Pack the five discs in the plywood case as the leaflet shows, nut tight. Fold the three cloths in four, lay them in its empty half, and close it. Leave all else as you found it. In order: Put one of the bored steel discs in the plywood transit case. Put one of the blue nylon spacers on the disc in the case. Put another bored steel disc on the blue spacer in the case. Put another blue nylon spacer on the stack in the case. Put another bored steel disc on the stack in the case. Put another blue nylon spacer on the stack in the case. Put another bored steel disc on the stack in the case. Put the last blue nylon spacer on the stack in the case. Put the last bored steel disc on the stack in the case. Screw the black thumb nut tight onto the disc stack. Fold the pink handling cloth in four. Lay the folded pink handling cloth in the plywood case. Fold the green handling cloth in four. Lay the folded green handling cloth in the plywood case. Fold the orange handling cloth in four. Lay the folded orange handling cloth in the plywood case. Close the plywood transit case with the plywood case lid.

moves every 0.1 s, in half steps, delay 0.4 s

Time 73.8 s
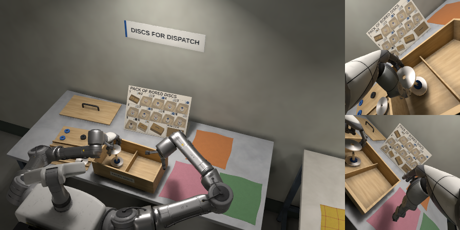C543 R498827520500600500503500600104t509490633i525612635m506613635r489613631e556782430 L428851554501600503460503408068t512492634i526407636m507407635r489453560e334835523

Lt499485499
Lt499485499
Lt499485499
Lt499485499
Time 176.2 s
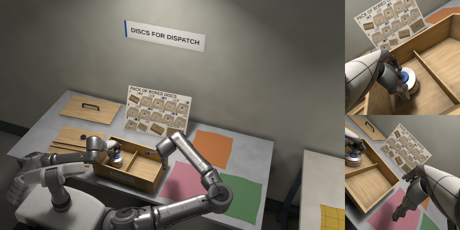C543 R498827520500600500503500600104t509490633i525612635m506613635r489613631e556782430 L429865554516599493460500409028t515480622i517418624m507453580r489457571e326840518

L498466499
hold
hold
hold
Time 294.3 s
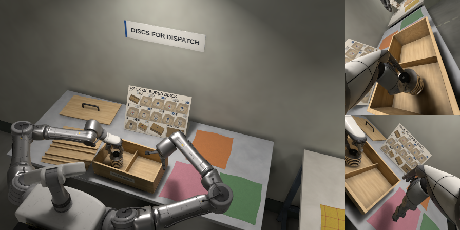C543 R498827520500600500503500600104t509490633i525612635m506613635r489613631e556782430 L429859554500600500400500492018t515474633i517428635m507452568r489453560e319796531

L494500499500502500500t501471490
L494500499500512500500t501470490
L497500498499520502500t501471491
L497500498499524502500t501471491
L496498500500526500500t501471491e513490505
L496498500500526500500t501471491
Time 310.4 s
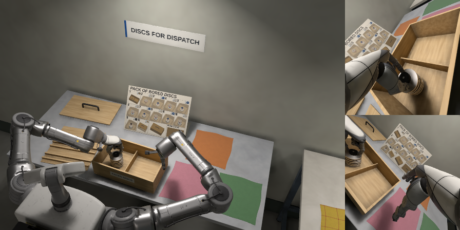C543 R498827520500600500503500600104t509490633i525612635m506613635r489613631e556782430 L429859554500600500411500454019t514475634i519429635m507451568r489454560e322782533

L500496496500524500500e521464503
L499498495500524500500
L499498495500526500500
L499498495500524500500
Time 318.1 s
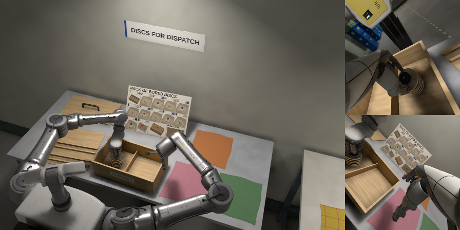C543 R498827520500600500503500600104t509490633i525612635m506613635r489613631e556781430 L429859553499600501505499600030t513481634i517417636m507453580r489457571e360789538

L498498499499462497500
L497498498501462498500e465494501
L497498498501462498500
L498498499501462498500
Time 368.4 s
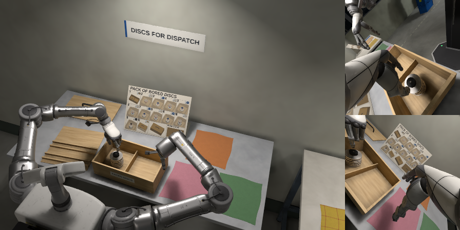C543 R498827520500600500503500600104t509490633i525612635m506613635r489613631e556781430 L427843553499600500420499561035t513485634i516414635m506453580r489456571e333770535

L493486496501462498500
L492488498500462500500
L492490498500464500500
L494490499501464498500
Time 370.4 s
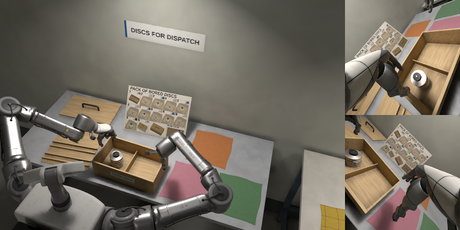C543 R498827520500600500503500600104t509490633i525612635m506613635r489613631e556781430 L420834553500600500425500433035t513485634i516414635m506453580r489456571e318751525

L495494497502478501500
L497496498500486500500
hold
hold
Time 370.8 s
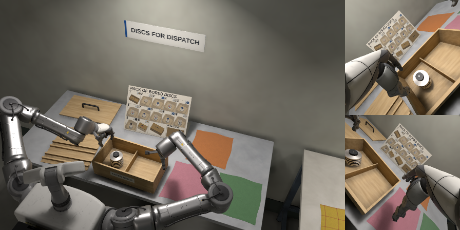C543 R498827520500600500503500600104t509490633i525612635m506613635r489613631e556781430 L419833553500600500445500417035t513485634i516414635m506453580r489456571e320751526

hold
Li500499501m500500501
Lt499505501i502493501m500499510r500501504
Lt498514501i504487501m499491531r500500524
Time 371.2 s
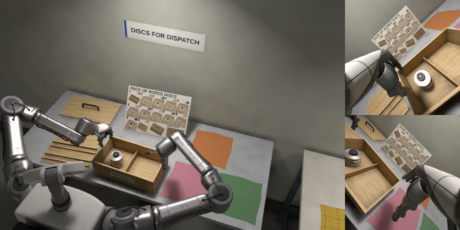C543 R498827520500600500503500600104t509490633i525612635m506613635r489613631e556781430 L419832553500600500450500413035t513485634i516414635m506453580r489456571e321751526

Lt497520500i506480499m499463548r499474553
Lt497519498i507482498m500439541r498444554
Li505488498m501447521r499433531
Lr501463507
Lm501490500r501483498
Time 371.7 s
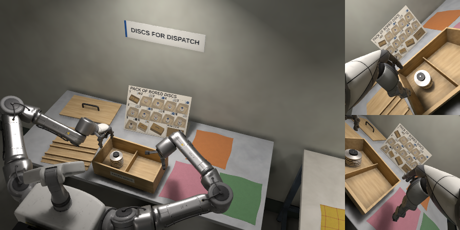C543 R498827520500600500503500600104t509490633i525612635m506613635r489613631e556781430 L419832553500600500450500413062t510499635i520399637m505442614r488455601e321751526

Lr501493499
Lm500498500
B500498500
B501492500
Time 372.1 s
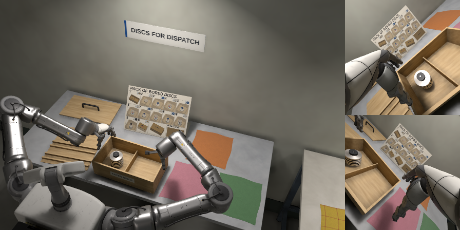C543 R498827520500600500503500600104t509490633i525612635m506613635r489613631e556781430 L419832553500600500450500413104t509510633i525387635m506389636r488393632e321751526

B501483501
B502472501
B502462500
B503454500
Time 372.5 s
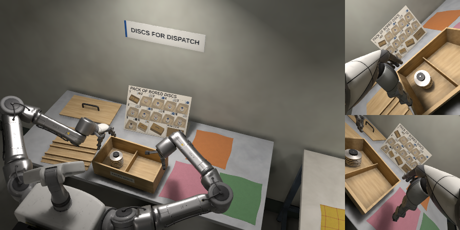C543 R499827520500600500503500600104t509490633i525612635m506613635r489613631e558781430 L419832553500600500450500413104t509510633i525387635m506387636r489387632e322751526

B504447501
B504441501
B504436501
B505432501
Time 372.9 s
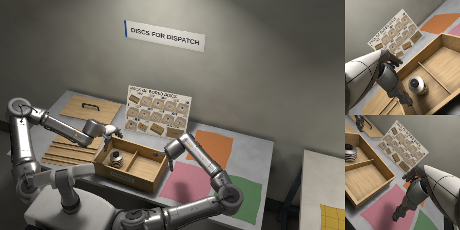C543 R513827516500600500503500600104t509490633i525612635m506613635r489613631e572781426 L434832549500600500450500413104t509510633i525387635m506387636r489387632e336751522

B505430501
B504431501
B504431501
B505434501
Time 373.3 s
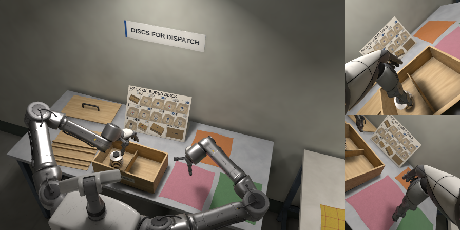C543 R539827509500600500503500600104t509490633i525612635m506613635r489613631e598781420 L459832542500600500450500413104t509510633i525387635m506387636r489387632e362751514

L497498498 B505438500
B504444500
B503451501
B502459501
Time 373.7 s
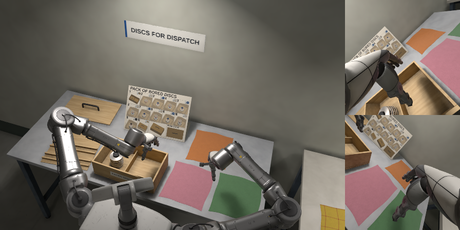C543 R567827502500600500502500600104t509490633i525612635m506613635r489613631e626781413 L487832534500600500451500413104t509510633i525387635m506387636r489387632e389751506

B502468500
B502478500
B501489500
hold
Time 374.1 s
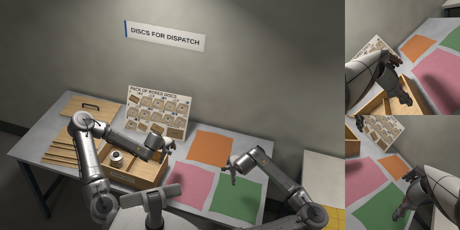C543 R588827497499600500502500600104t509490633i525612635m506613635r489613631e646781407 L508832529500600500451500413104t509510633i525387635m506387636r489387632e409751501

hold
hold
hold
hold
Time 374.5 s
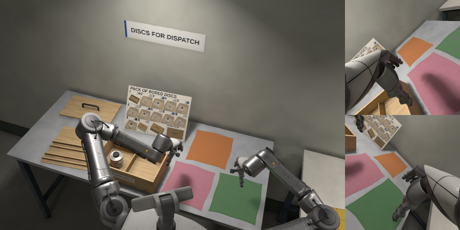C543 R593827495500600500502500600104t509490633i525612635m506613635r489613631e652781406 L514832527500600500451500413104t509510633i525387635m506387636r489387632e415751499

hold
hold
hold
R489506503500502500500t500503501i500497501m500497500r500497500 L498508499t501493501i500506501m500503500r500503500
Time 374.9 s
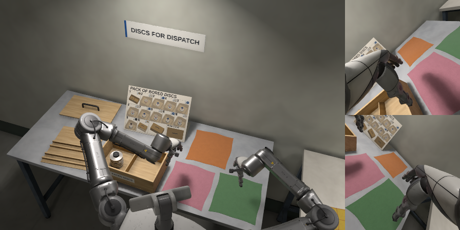C543 R593827495500600500502500600104t509490633i525612635m506613635r489613631e652781406 L513832527500600500451500413104t509510633i525387635m506387636r489387632e415751499

R480518507500504500500t501507501i500493501m500493500r500493500 L501518498t502490501i500510501m500507500r500507500
R466534515500506500500t501509500i500490500m500490500r500490500 L501534498t502488501i500512501m500510500r500509500
R454544520500508500500t502510500i500490499m500489500r500490500 L501544498500498500500t502489500i500510500m500511500r500510500
R448550523501510498500t502509500i500491499m500489500r500490500 L500552500t502489500i500510500m500510500r500510500
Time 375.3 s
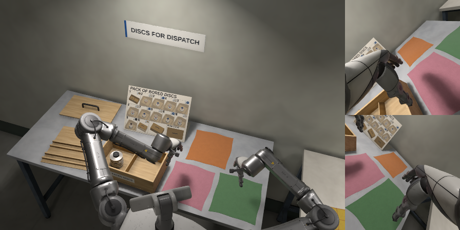C543 R592827495500600500503500600104t509491633i525612635m506612635r489612631e652782407 L513833527500600500451500413104t509508633i525389635m506388636r489388632e416752500

R446552522501510498500t502510500i500491500m500490500r500490500 L503554499500498500500t502489500i500510500m500510500r500511500
R443552523501510498500t502510500i500490500m500490500r500489500 L503554499t501494500i500510500m500510500r500511500e516538516
R446552522500510500500t502510500i500490500m500490500r500489500 L504554498501498498500t501496500i500504500m500511500r500511500e517538514
R445552524500510500500t501503500i500495500m500495500r500495500 L502554497t501497500i500504500m500505500r500504500
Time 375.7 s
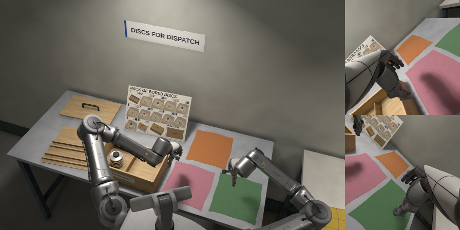C543 R584837499500600500508500600079t511503634i525598635m506599635r489599631e648787417 L514842527500600500451500413074t511493634i525404636m506401636r489401632e417758502

R446554522501510498500t501503500i500496500m500495500r500496500 L501556498500498500500i500504500m500505500r500504500
R448556523503510499500t500503500 L498554499t500501501i500500499m500501500
R452558519503508499500t500499500i501500500m500499500 L497554501t500492499i500504499m500504499
R462562515500506500500t500508500i500495500m500498500 L496554500t500499500i500501500m500501500
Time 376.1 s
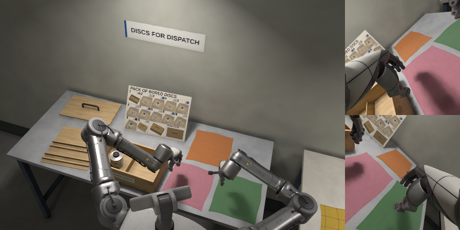C543 R572848505500600499516501599056t513514634i525587635m506587635r489587631e641796430 L515854527500600500452500412057t513486634i525413636m506413636r489413632e420766505

R469568510t500501500i500499500m500499500 L497554498t500497500i500502501m500502500e510542506
R478570506t500505500i499497500m500498500 L496552500t500501500i500499500m500499500e509538505
R487566502503500499500t500499500i500502500m500501500 L496548500e507536504
R493552500t500499500 L496536500
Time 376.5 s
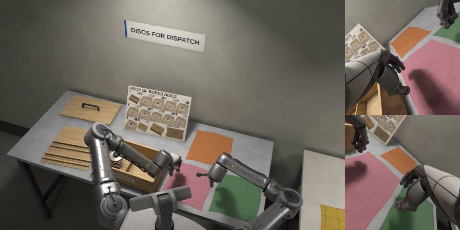C543 R562861509500600499522501598052t513516634i525584635m506584635r489585631e632805439 L514866528500600500453500412048t513481634i525417635m506417635r489415632e421776507

R494536499 L497524498
R497516498 L497512498
hold
hold
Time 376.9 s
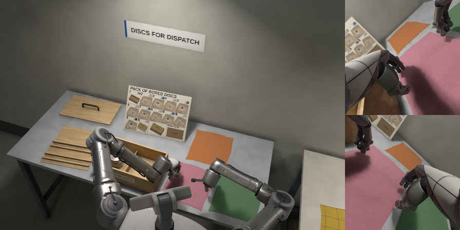C543 R559875510500600500522500597049t513518634i525584635m506584635r489585631e628813441 L513876528500600500453500412050t513482634i525416635m506416635r489415632e422783508

R501498498 L501496498
hold
hold
L501498498
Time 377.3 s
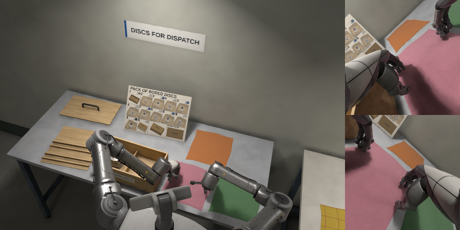C543 R558878510500600500522500597050t513518634i525584635m506584635r489585631e627814440 L513878528500600500453500412050t513482634i525416635m506416635r489415632e422785508

R501498498 L504498498
hold
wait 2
R501502498 L499502497
R501508498 L499508497
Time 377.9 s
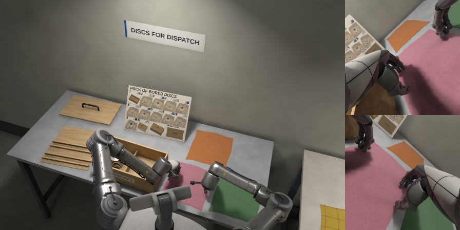C543 R559878511500600500522500597050t513518634i525584635m506584635r489585631e628814440 L514878528500600500453500412050t513482634i525416635m506416635r489415632e423785508

R499508497 L499512497
R499506497 L501512498
L501510498
R499500497 L499508497
R499500497 L499506497
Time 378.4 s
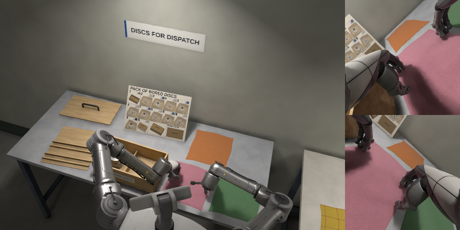C543 R559878511500600500522500597050t513518634i525584635m506584635r489585631e628815440 L514879528500600500453500412050t513482634i525416635m506416635r489415632e423786508

L498504499
R499502497 L498504499
hold
L499504497i500500501m500500501
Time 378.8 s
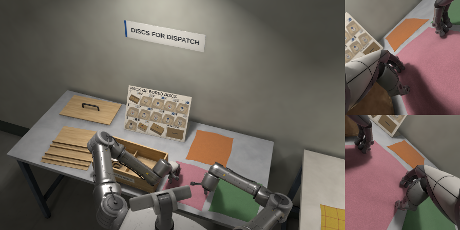C543 R559880510500600500522500597050t513518634i525584635m506584635r489585631e627815440 L514881528500600500453500412050t513482634i525416635m506416635r489415632e423788508

R500500500
Lt500500501
hold
hold
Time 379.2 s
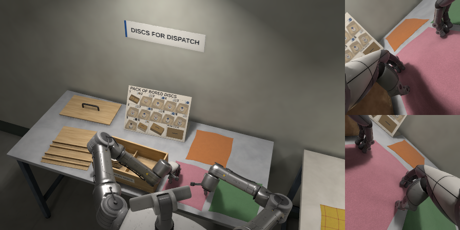C543 R559880510500600500522500597050t513518634i525584635m506584635r489585631e627816440 L514881528500600500453501412050t513482634i525416635m506416635r489415632e423788508

hold
Li500499500
R501500498 Lt500500499m501499501
R501502498
hold
R498502499 Lm500499500
R498502499
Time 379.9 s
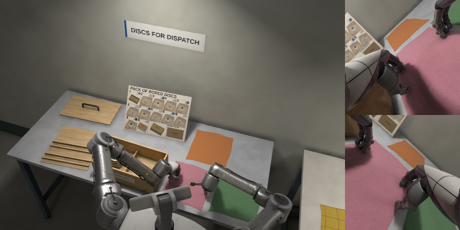C543 R559880510500600500522500597050t513518634i525584635m506584635r489585631e627816440 L514881528500600500453501412050t513482635i525416636m506416635r489415632e423788508

R498504499 Li500498500
R501504498 Lm500498501
L498506499
hold
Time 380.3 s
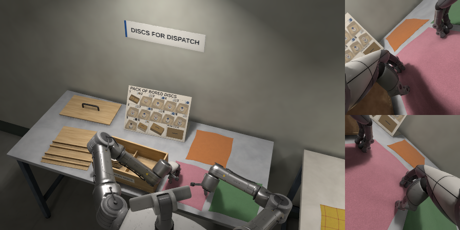C543 R559881510500600500522500597050t513518634i525584635m506584635r489585631e627816440 L514881528500600501453501412050t513482634i525416636m507416635r489415632e423788508

hold
Rt500502500i500498500m500498500r500498500 Lt500499500i500501500m500501500r500502500
Rt501505500i500495500m500495500r500495500 Lt501496500i500505500m500505500r500505500
R501506498r500495500 L499504497r500506500
Rt501505500i500495500m500495500r500495500 Lt501496500i500505500m500505500r500506500
R499504497i500495500m500495500r500495500 Lt500497500i500505500m500505500r500506500
Rt501504500i500495500r500495500 Lt500497500i500505500m500505500r500506500
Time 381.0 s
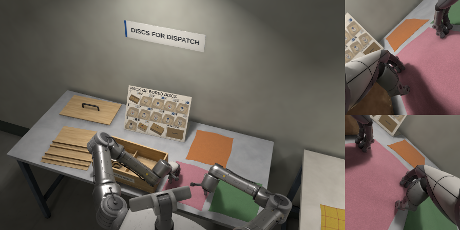C543 R559881510500600500522500597049t513518634i525583635m506583635r489584631e627816440 L514881528501600501453501412049t513482634i525416635m507417635r489416632e423788508

Rt501504500i500495500m500495500r500495500 L497506498t500497500i500505500m500505500r500506500
Rt501505500i500495500m500495500r500495500 Lt500497500i500505500m500505500r500506500
R501502498i500495500m500495500r500495500 Lt500497500i500505500m500505500r500506500
Rt501505500i500495500m500495500r500495500 L498504496t500497500i500505500m500505500r500506500
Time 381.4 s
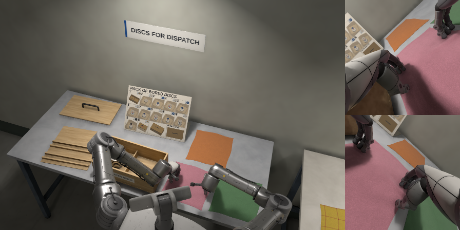C543 R559881510500600500522500597039t514521634i525577635m506577635r489577631e627816440 L514881528501600501453501412039t514478634i525422635m507423635r489424632e423788508

R501504498t501505500i500495500m500495500r500495500 Lt501496500i500505500m500505500r500506500
Rt501505500i500495500m500495500r500495500 Li500505500m500505500r500506500
R501504498t501505500i500495500m500495500r500495500 L498506499t501496500i500505500m500505500r500506499
Rt501505500i500494500m500495500r500495500 Lt501496500i500505500m500505500r500506499
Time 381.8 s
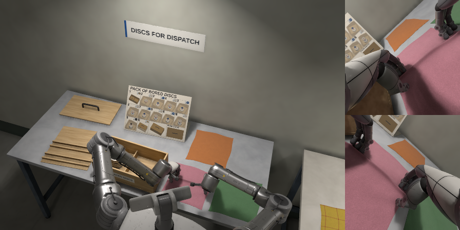C543 R559881510500600500522500597030t514525634i525571635m506571635r489570631e627816440 L514881528501600501453501412030t514475634i525427635m507429635r489432632e423788508

Rt501505500i499494500m500495500r500495500 Lt501496500i500505500m500505500r500506500
Rt501506500i499494500m500495500r500495500 L498504496t501496500i500505500m500505500
R501504498t501506500i499493500m500495500r500495500 Lt501496500i500505500m500505500r500505500
Rt501506500i500493499m500495500r500494500 L497504498t501496500i499505500m500505500r500505500
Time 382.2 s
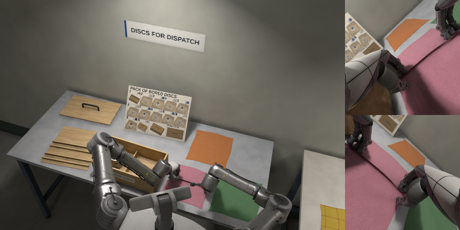C543 R559881510500600500522500597020t515530634i525566636m506565635r489564631e627816440 L514881528501600500453501412020t515471634i525433635m507435635r489440631e423788508

Rt501506500i500492499m500495500r500494500 Lt501496500i499505500m500505500
Rt501506500i500493499m500495500r500495500 Lt501495500i500505500m499505500
R501502498t501506500m500494500 Lt501495500i500505500m499505500
Rt501509497i498495498m500496498 Lt501495500i500505499m500505499
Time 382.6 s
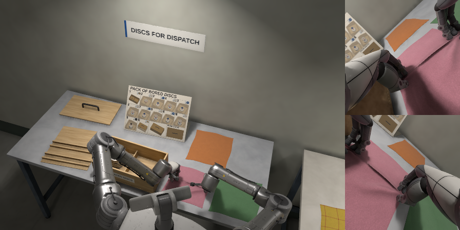C543 R559881511500600500522500597007t516536635i525559636m506559635r489558632e627816440 L514881528500600500453500412010t516466634i525440635m507441635r489446632e423788508

Rt502521493i497489496m499493496 Lt501494500i500505499m500504500
Rt504531487i495483492m499490494 Lt500498500i500502500m500501500
Rt504533486i495481491m499488494 Lt501487496i498508497m499504498
R502506497t504533486i494483492 Lt503475491i496514494m499508496
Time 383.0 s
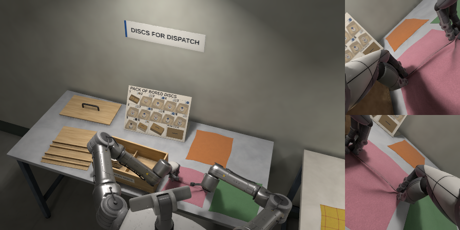C543 R559881511500600500522500597001t516537636i526555636m507556637r489552632e627816440 L514881528500600500453500412002t516463634i525445636m506446636r489449632e423788508

Rt504532486 Lt504468486i495517492m499511494
Rt504532486 Lt504468487i495515493
R501504498t504532486 Lt504468486m500510495
Rt504532486 Lt504469487
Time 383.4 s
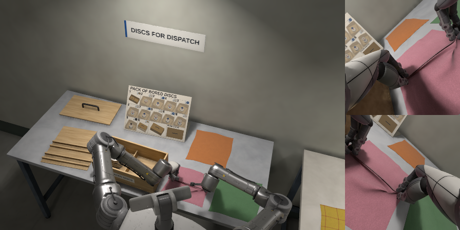C543 R559881511500600500522500597000t516539635i525553635m507556637r489552632e627816440 L514881528500600500453500412000t516462635i525448635m506446636r489449632e423788508

Rt504532486 Lt504469487
R502506497t504532486 Lt504469487
Rt504532486 Lt504469487i496517492
Rt504532486 Lt504469487
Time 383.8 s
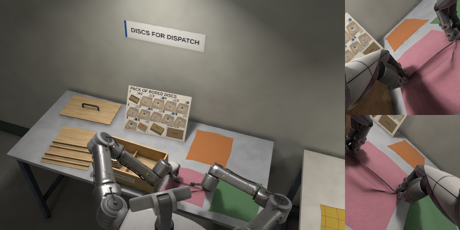C543 R559881511500600500522500597000t516539635i527553635m507557637r489552632e627816440 L514881528500600500453500412000t517461635i524448635m507447636r489449632e423788508

R501504498t504532486 Lt504469487
Rt504532486 Lt504468487
Rt504532486 L498504499t504468487i494515493
R502506497t504532486 Lt504468487
Rt504532486 Lt504468487
R502504497t504532486 Lt504468486i496516492
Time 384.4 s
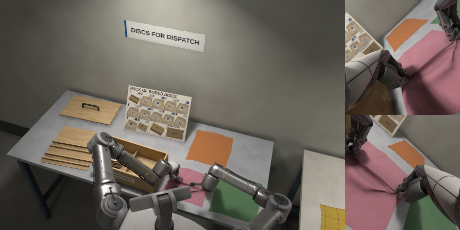C543 R559881511500600500522500597000t516539635i527553635m507557637r489552632e627816440 L514881528500600500453500412000t517461635i527449635m509447636r489449632e423788508

Rt504532486 Lt504468486
Rt504532486 Lt504468486i496517492
Rt504532486 Lt504468486
Rt504532486 Lt504468486
R501506498t504532486 Lt504468486
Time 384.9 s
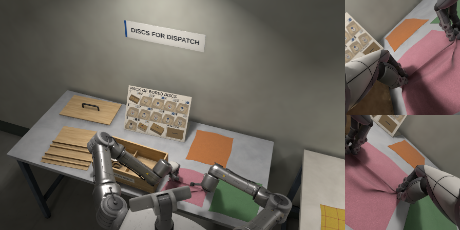C543 R559881510500600500522500597000t517539635i527553635m507557637r489552632e627816440 L514881528500600500453500412000t517461635i524448635m509447636r489449632e423788508

Rt504532486 Lt504468486
Rt504532486 Lt504468486
Rt504532486 Lt504468486
Rt504532486 Lt504468486
R502504497t504532486 L498502499t504468486
R502500497t504532486 L497496501t504468486
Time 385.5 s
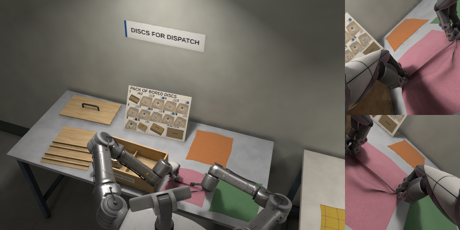C543 R559881511500600500522500597000t516539635i527553635m507557637r489552632e627816440 L514881528500600500453500412000t517461635i525448635m509447636r489449632e423788508

R502492497t504532486 L496490500t504468486
R502482497t504532486 L497480498t504468486i495516492
R502472497t504532486 L498470496t504468486
R502464497500500500500t504532486 L497462498500498500500t504468486
R502462497t504532487 L498462496t504468486
R501464494t504532487 L498464496t504469486
R501466494t504533486 L497466494t504469486
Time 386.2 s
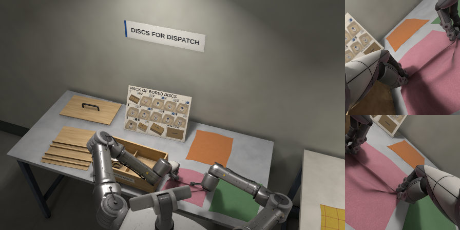C543 R559878510500600500522500597000t517539635i527553635m507557637r489552632e628814440 L514878528500600500453500412000t517461635i526449635m509447636r489449632e422785508

R500464493499498502500t504533486 L496464491t504469486e499472497
R500464493t504533486 L494462490t504469487e498470496
R501464491t504533486 L494464490t504469487e500472496
R498464492t504533486 L496464491500498500500t504469486
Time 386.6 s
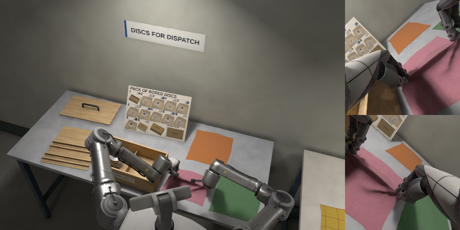C543 R559871510500600500522500597000t517539635i527553635m508557637r489552632e629810441 L513871528500600500454500411000t517461635i526448635m509446636r489449632e420780507

R498464492499498497500t504532486 L494464490t504469486
R500464493t504533486 L494464490t504469486
R499464490500498500500t504533486 L496466491t504469486
R499464490t504533486 L497464489t504469486
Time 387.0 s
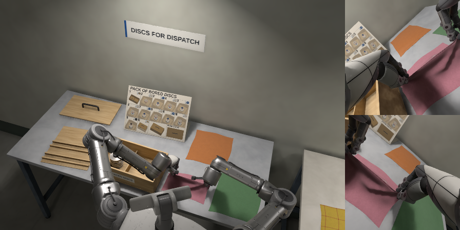C543 R558864509499600500522500598000t517539635i527553635m508557637r489552632e630806441 L513863526500600500454500411000t517460635i526448635m509446636r489449632e419774506

R501464491500498500500t504532486 L495464488t504469486
R500464493t504532486 L496464491t504469486
R500466493t504533486 L496466491t504469486e501470494
R500468493t504533486 L496468491t504469486
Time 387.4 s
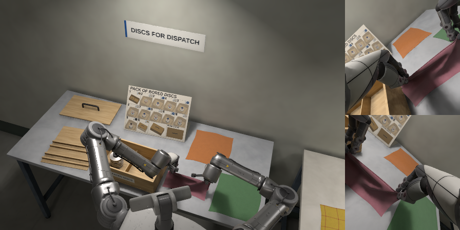C543 R558856507500600500521500598000t517539635i527553635m508557637r489552632e631801442 L512856524501600500455500411000t517460635i526448635m509446636r489449632e417769505

R500474493498498499500t504533486 L496474491t504469486
R501482494t504532486 L497482494502498501500t504469486
R500490496t504532486 Lt504469486
Rt504532486 L498498499t504469486
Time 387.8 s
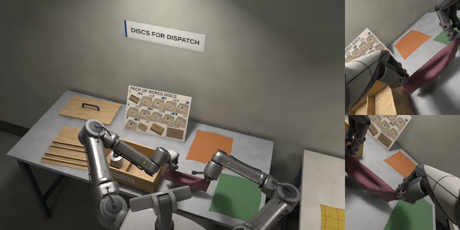C543 R557849506500600500520500598000t517539635i527553635m508557637r489552632e631797442 L511849522501600500455500411000t517460635i526448635m509446636r489449632e416764503

Rt504533486 Lt504469486
Rt504533486 L498498499t504469486
Rt504532486 Lt504469486
Rt504532486 Lt504469486
